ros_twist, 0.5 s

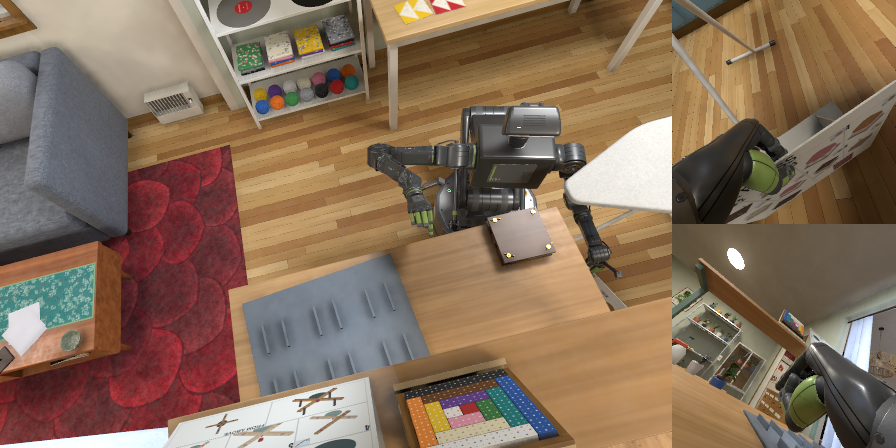R 476 -331 981, 90 25 -34, 34 8 94, 0, tips 21 44 80, 17 48 125, 6 44 74, -10 40 67, -22 38 60. L 372 420 329, 33 -21 -92, 52 -77 37, 0, tips 15 -36 123, 19 -49 125, 5 -48 124, -13 -47 122, -28 -48 109. Base. Camera 989 -413 2226, -39 -17 -91, -11 98 -14

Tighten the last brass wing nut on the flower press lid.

right_twist: {linear: {x: 0.000, y: 0.000, z: 0.000}, angular: {x: 0.00, y: 0.00, z: 0.00}}
right_gripper: {position: 0.000}
right_thumb: {thumb_x: 0.000, thumb_y: 0.000, thumb_z: 0.000}
right_index: {index_x: 0.000, index_y: 0.000, index_z: 0.000}
right_middle: {middle_x: 0.000, middle_y: 0.000, middle_z: 0.000}
right_ring: {ring_x: 0.000, ring_y: 0.000, ring_z: 0.000}
right_little: {little_x: 0.000, little_y: 0.000, little_z: 0.000}
left_twist: {linear: {x: -0.018, y: -0.003, z: 0.015}, angular: {x: -0.01, y: 0.00, z: -0.13}}
left_gripper: {position: 0.000}
left_thumb: {thumb_x: 0.000, thumb_y: 0.000, thumb_z: 0.000}
left_index: {index_x: 0.000, index_y: 0.000, index_z: 0.000}
left_middle: {middle_x: 0.000, middle_y: 0.000, middle_z: 0.000}
left_ring: {ring_x: 0.000, ring_y: 0.000, ring_z: 0.000}
left_little: {little_x: 0.000, little_y: 0.000, little_z: 0.000}
cmd_vel: {linear: {x: 0.000, y: 0.000}, angular: {z: 0.000}}
